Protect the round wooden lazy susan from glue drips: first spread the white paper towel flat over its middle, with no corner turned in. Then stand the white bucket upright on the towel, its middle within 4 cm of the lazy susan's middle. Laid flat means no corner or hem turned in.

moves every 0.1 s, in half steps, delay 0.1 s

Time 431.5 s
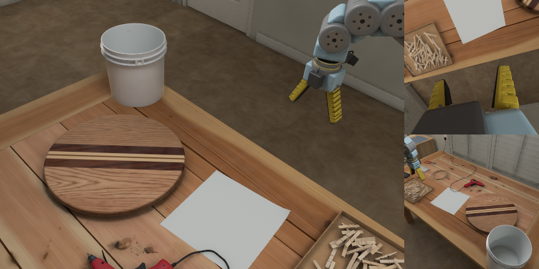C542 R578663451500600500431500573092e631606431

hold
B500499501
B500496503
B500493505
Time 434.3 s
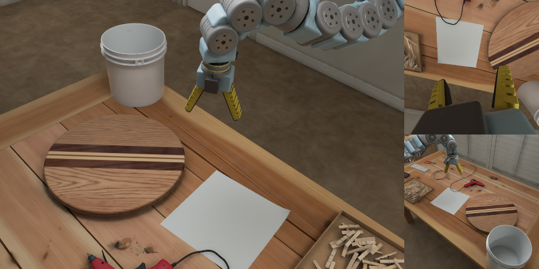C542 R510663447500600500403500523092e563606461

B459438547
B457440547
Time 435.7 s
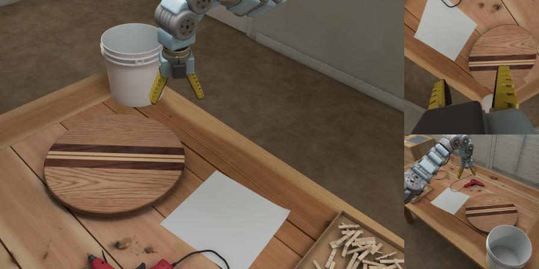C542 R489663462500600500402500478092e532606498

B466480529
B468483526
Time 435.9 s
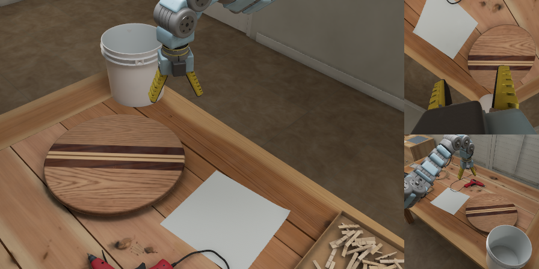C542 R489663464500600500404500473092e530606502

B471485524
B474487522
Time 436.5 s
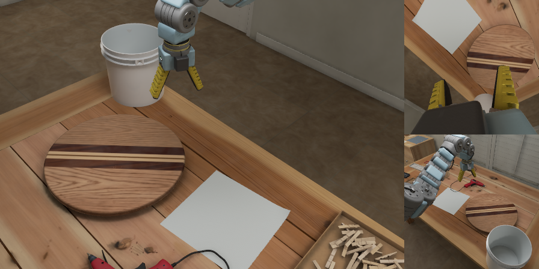C542 R490663469500600500407500464092e528606511

B491496508
B494497505
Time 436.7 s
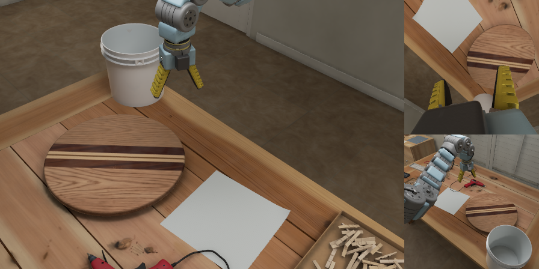C542 R490663470500600500407500463092e527606512

hold
hold
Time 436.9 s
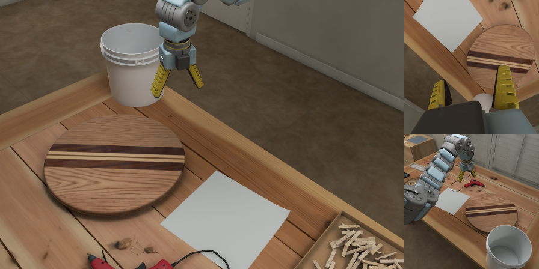C542 R490663470500600500407500462092e527606512

hold
hold
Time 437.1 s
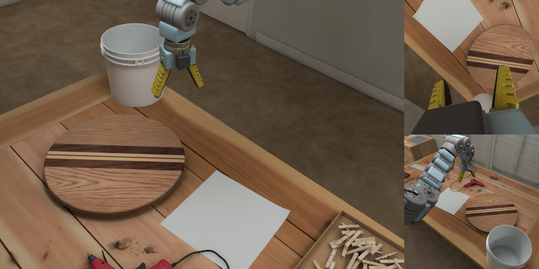C542 R490663470500600500407500462092e527606512

R510504482500520500493
R522506463500540500484
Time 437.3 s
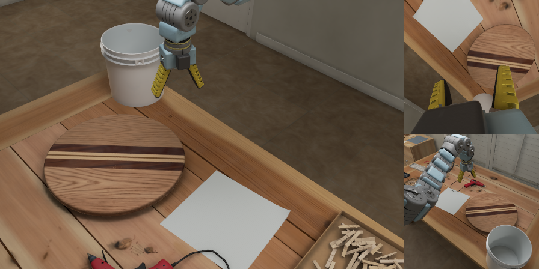C542 R490663470500600500407500464092e527606511

R533508450500552500500
R539512444500560500485
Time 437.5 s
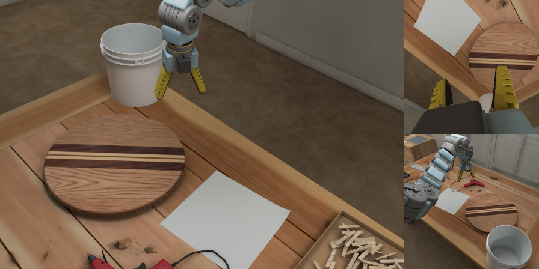C542 R493663465500600500402500482077e528607508

R544512441498564501500e504498472
R542508442498564501497e494484478
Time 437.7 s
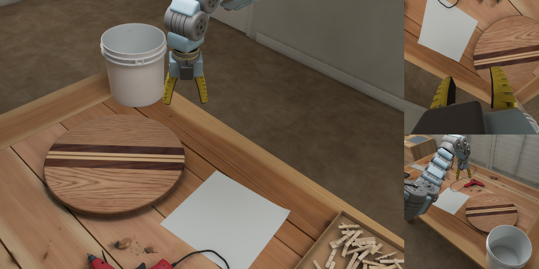C542 R498665459500600500400500505067e529607505

R546510444500564500500e493480476
R546510444498564501500e499480475
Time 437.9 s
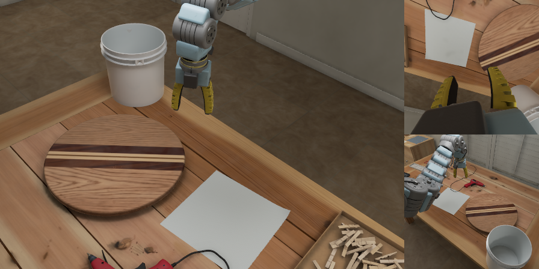C542 R502666453500600501404500529065e527605502

R542508454498554501500e502478480
R535508465497542499500e500482484
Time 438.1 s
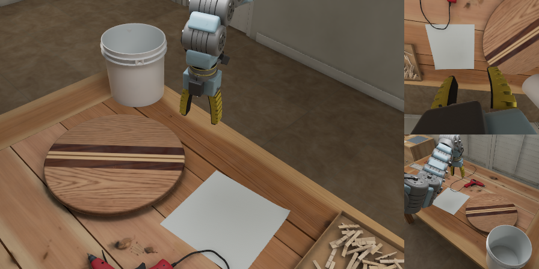C542 R508667447500600501414499551065e527603499

R518502480497524499500e499490491
R507502496
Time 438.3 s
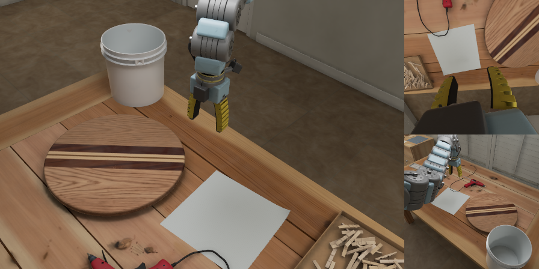C542 R511668443500600501422499562065e527601497

hold
hold
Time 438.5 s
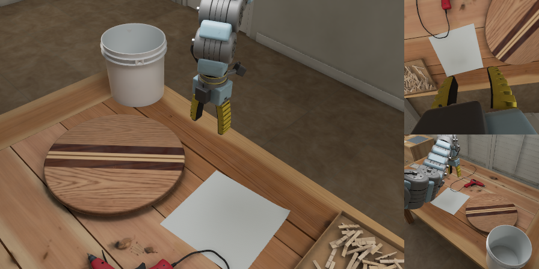C542 R511668443500600501423499563065e527601497

hold
R500506500e501506502
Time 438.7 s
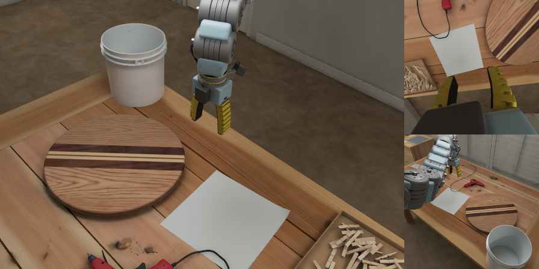C542 R511668443500600500422500563065e527601498

R500514500e501514502
R500524500e500524500
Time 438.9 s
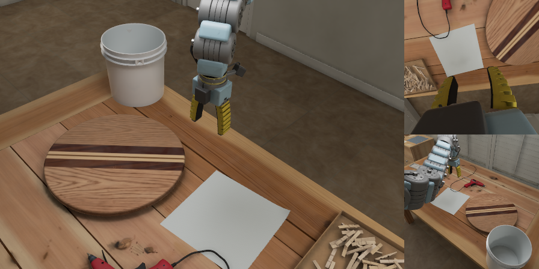C542 R511670443500600500422500563065e527603498

R500532500e500532500
R500540500e501538502
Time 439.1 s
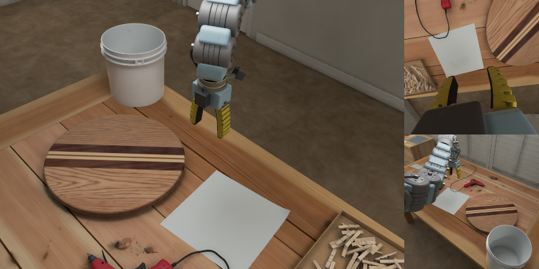C542 R511673443500600500422500563065e527606498

R500548500e501544502
R500546500e501544502
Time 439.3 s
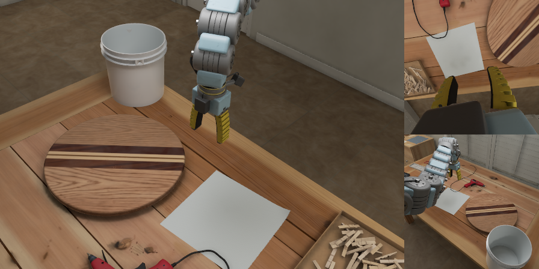C542 R511679443500600500422500563065e527611498

R502544499e501542502
R499542498e501542502
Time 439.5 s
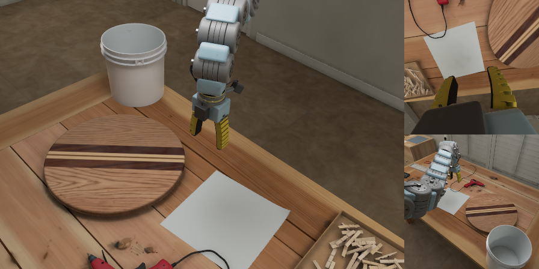C542 R511684443500600500422500563065e527616498

R500540500e501542502
R500542500e501544502
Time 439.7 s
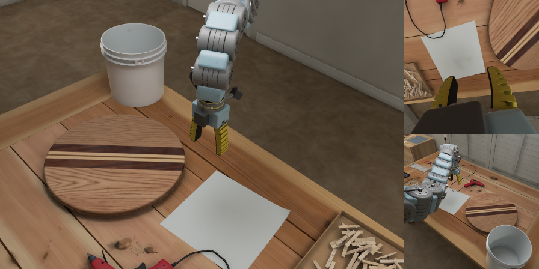C542 R511688443500600500422500563065e527620498

R500544500e500544500
R500544500e500544500
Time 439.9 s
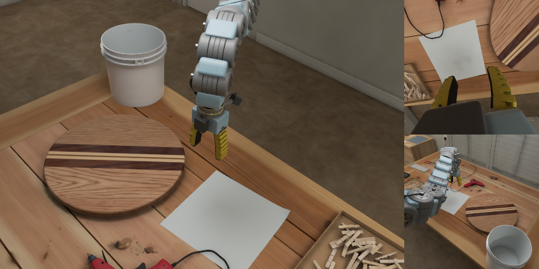C542 R511693443500600500422500563065e527625498

R499544498e501544502
R500544500e501544502
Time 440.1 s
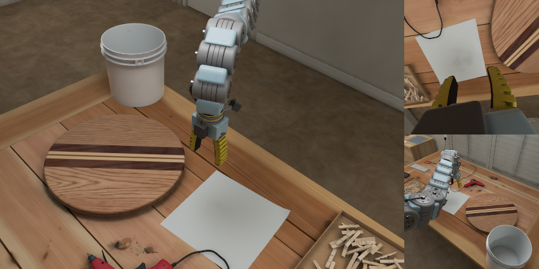C542 R511698443500600500422500563065e527630498

R500542500e501544502
R500542500e501544502
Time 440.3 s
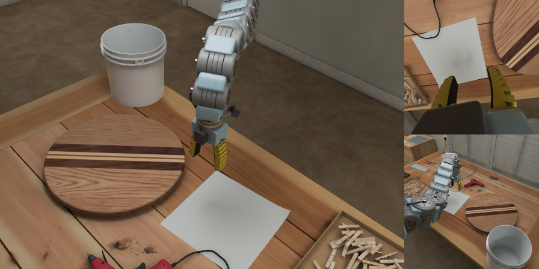C542 R511703443500600500422500563065e527635498

R500544500e501544502
R500546500e500544500
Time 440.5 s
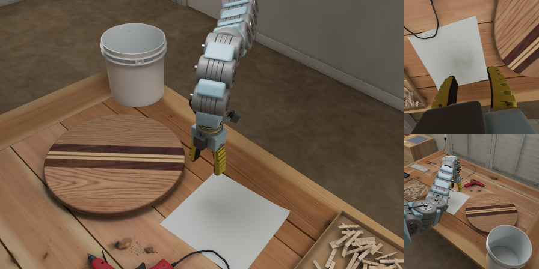C542 R511708443500600500422500563065e527640498

R500544500e500542500
R500540500e501540502
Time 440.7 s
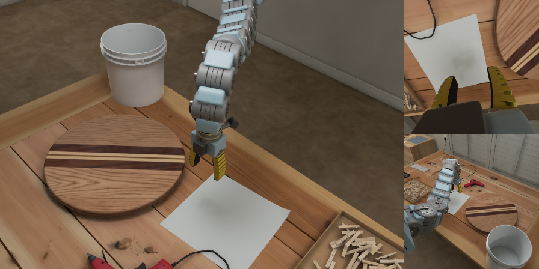C542 R511713443500600500422500563065e527645498

R500536500e501538502
R500536500e501538502
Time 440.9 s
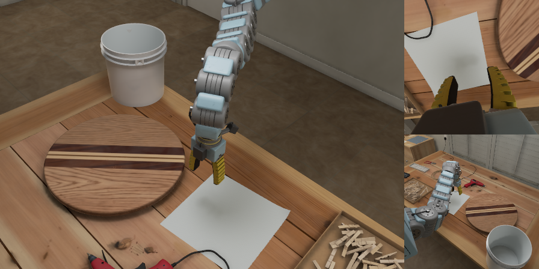C542 R511717443500600500422500563065e527649498

R500540500e500542500
R500544500e500544500
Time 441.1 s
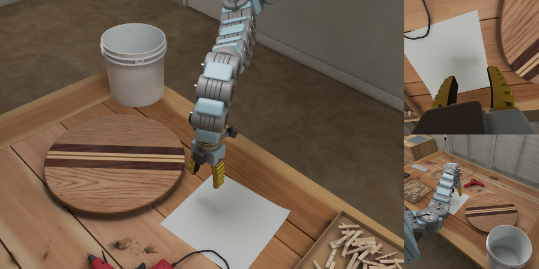C542 R511721443500600500422500563065e527654498

R500540500e500542500
R500530500e501536502
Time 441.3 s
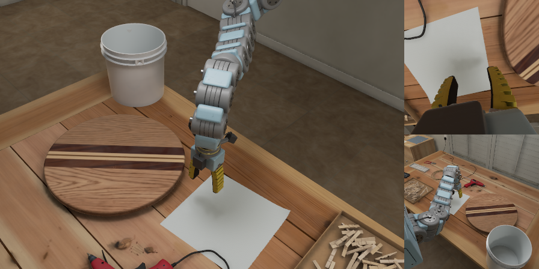C542 R511726443500600500422500563065e527658498

R500520500e500524500
R500512500
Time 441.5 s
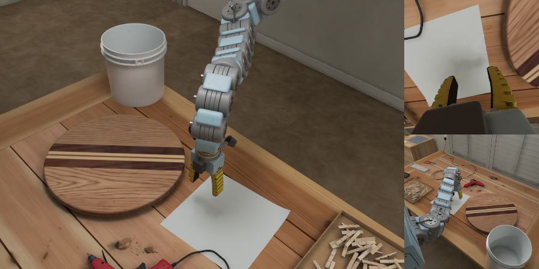C542 R511728443500600500422500563065e527661498

hold
R500502500
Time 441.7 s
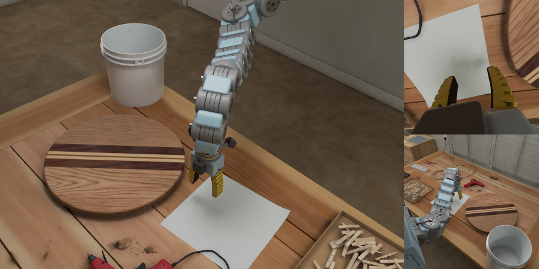C542 R511728443500600500422500563065e527661498

hold
hold
R502524499e492502502
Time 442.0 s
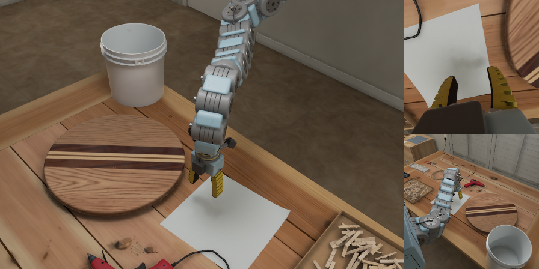C542 R511729443500600500422500563065e527661498

R502546499e485504502
R500560500e488514500
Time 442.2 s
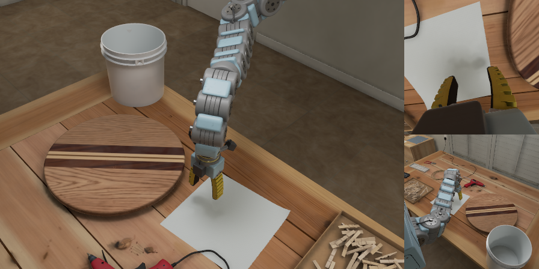C542 R511734443500600501422499563065e525662497

R502562499497502499500e494524501
R500554500
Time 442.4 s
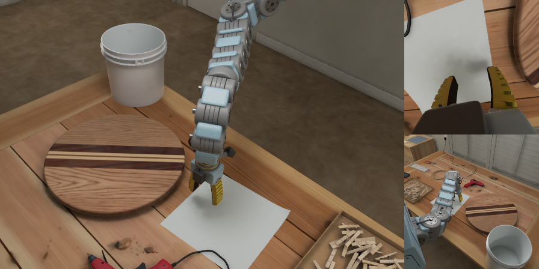C542 R511740443500600500423500563065e525664497

R500540500498500501500
R501526497
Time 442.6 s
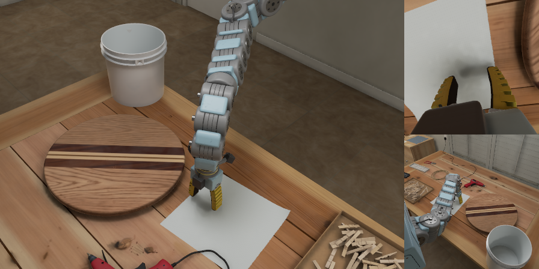C542 R511745443500600500423500563065e525666497

R498520501
R498512501
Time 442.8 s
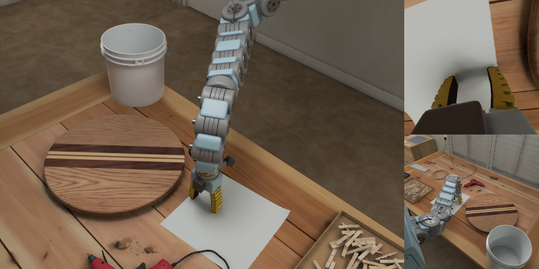C542 R511747443500600500423500563065e525668497

R500504500
R501504502500500500497
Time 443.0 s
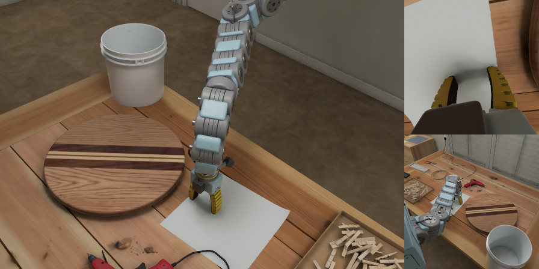C542 R511747443500600500423500563065e525668497

R501504502500500500496
hold
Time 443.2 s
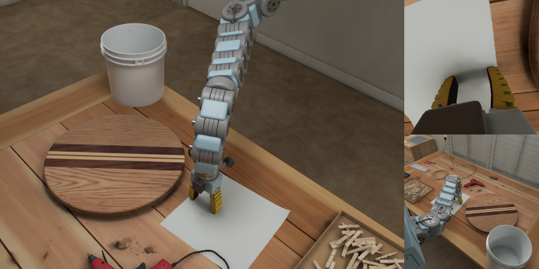C542 R511747443500600500423500563063e525668497

hold
hold
R501504502500500500490
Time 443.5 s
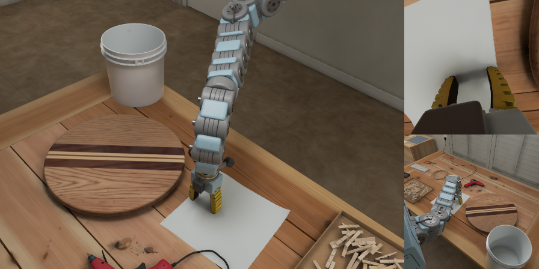C542 R511747443500600500423500563063e525668497

R501502502500500500490
R499504503500500500490
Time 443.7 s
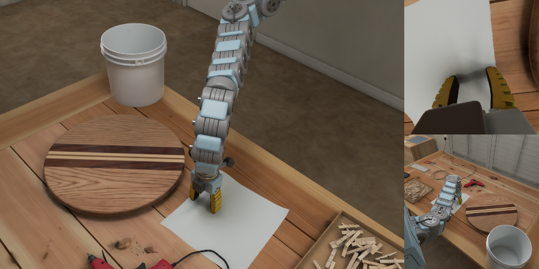C542 R511747443500600500423500563055e525668497

R501504502500500500490
R501504502500500500494
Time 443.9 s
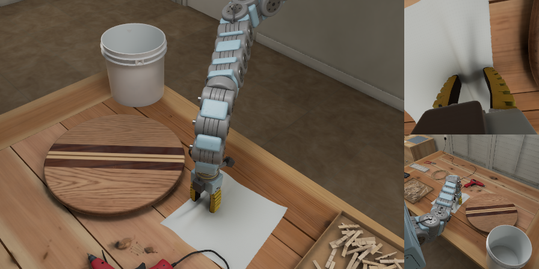C542 R511747443500600500423500563046e525668497

hold
hold
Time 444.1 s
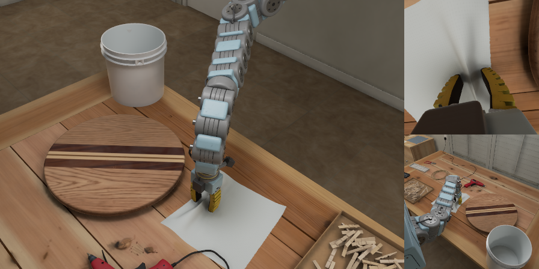C542 R511747443499600500423500563042e525668497

R501504502499500498490
hold
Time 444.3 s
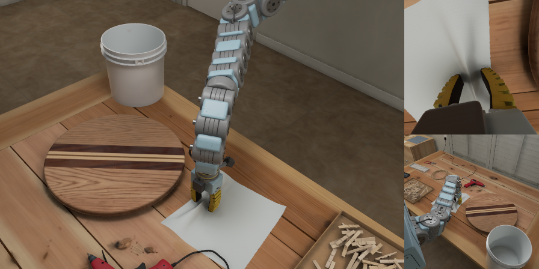C542 R511747443500600500423500563039e525668497

hold
R500504500
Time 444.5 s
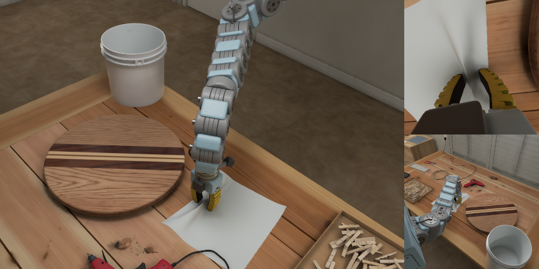C542 R511747443500600499423500563034e525668497

R500504500500500500490
R501504502500500500490
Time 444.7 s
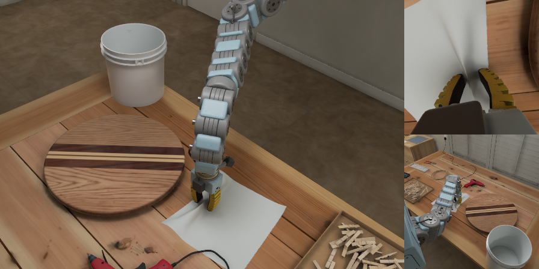C542 R511747443500600499423500563030e525668497

R501504502500500500494
hold
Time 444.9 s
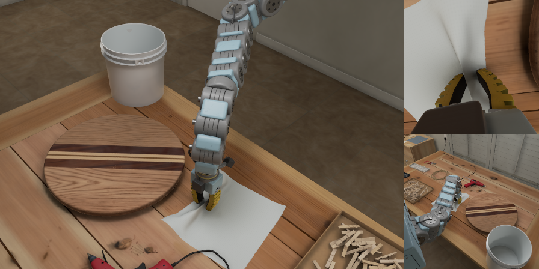C542 R511747443500600499423500563025e525668497

hold
hold
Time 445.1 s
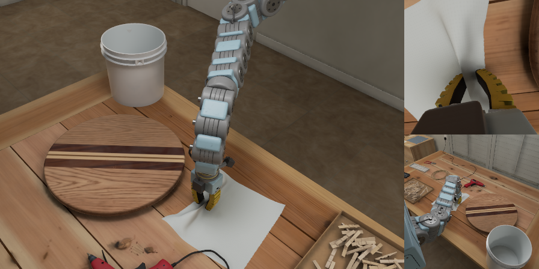C542 R511747443500600499423500563021e525668497

R499504503502500499490
hold
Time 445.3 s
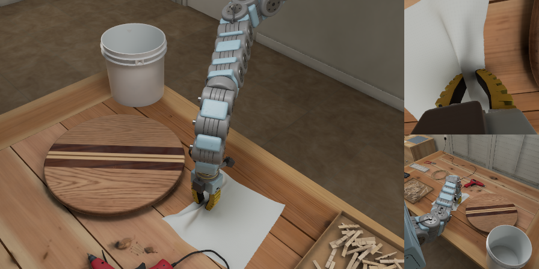C542 R511747443500600499423500563018e525668497

R500504500500500500497
hold
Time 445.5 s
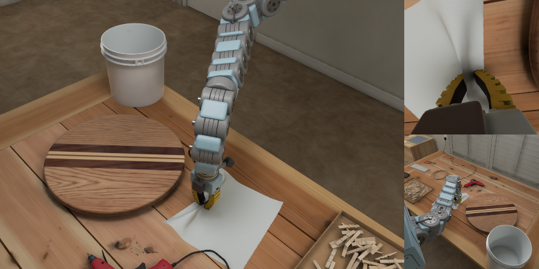C542 R511747443500600500423500563012e525668497

R501504502500500500494
R501506502500500500494
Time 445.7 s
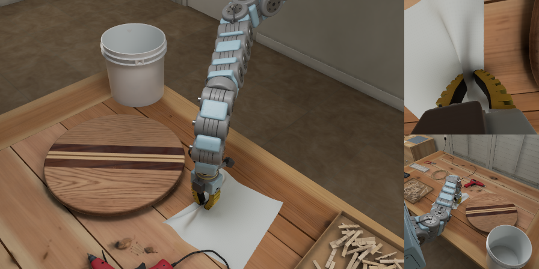C542 R511747443500600500423500563009e525668497

hold
hold
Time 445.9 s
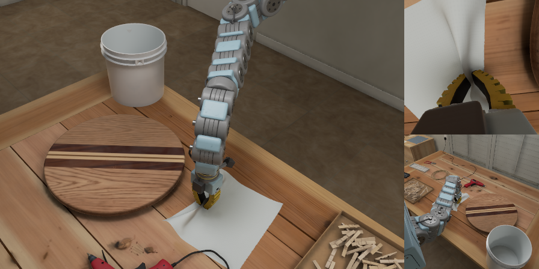C542 R511748443500600500423500563005e525668497

hold
R495480503
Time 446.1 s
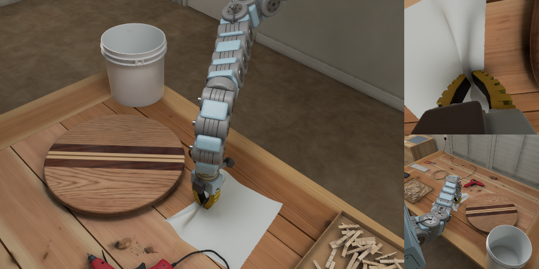C542 R511748443500600500423500563005e525668497

R491454505
R486434508
